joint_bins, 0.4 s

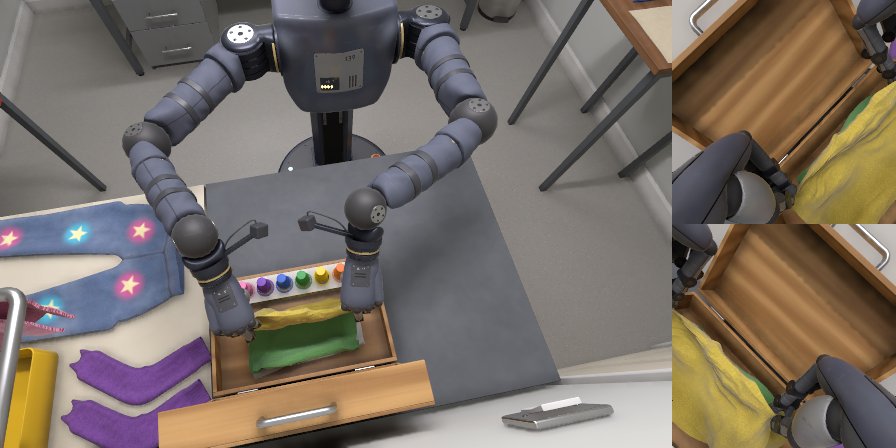R joints 89 45 -73 76 74 -61 16, 708 -257 119, 14 4 -99, 95 27 15, 0, tips 14 39 125, 24 49 125, 7 52 126, -10 43 56, -22 42 51. L joints 98 5 -88 63 61 -66 53, 701 -60 118, 14 -3 -99, -97 20 -14, 0, tips 11 -41 124, 19 -47 125, 2 -48 125, -10 -43 56, -22 -42 51. Torso joints 516. Base. Camera 855 -103 863, -41 5 -91, 14 99 -1

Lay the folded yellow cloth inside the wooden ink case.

122 122 128 115 125 141 121 0 128 128 128 128 128 128 128 128 128 128 128 128 128 128 128 124 125 122 117 125 143 126 0 128 128 128 128 128 128 128 128 128 128 128 128 128 128 128 129 128 128 128
